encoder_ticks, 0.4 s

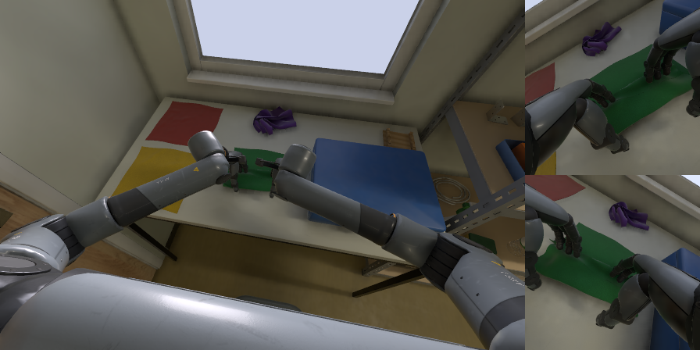R joints 36 26 -65 96 24 -69 79, 515 41 841, -24 21 -95, 97 0 -24, 76, tips 17 0 123, 28 93 125, 6 93 125, -17 92 121. L joints 16 46 -43 108 32 -63 55, 517 162 840, -24 -20 -95, -97 0 24, 77, tips 17 0 124, 28 -93 125, 6 -94 125, -17 -93 121. Torso joints 734. Base. Head 10 56. Camera 120 12 1477, 55 10 -83, 17 -99 0
2459,2343,1305,3138,2319,1261,2944,76,17,0,123,28,93,125,6,93,125,-17,92,121,2233,2569,1557,3274,2417,1327,2676,77,17,0,124,28,-93,125,6,-94,125,-17,-93,121,734,0,0,2048,2161,2686

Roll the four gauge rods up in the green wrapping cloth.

2472,2333,1310,3106,2333,1275,2931,76,17,0,124,28,93,125,6,93,125,-17,93,121,2259,2566,1544,3245,2431,1338,2674,76,17,0,124,28,-93,125,6,-93,124,-17,-93,121,734,0,0,2048,2160,2686
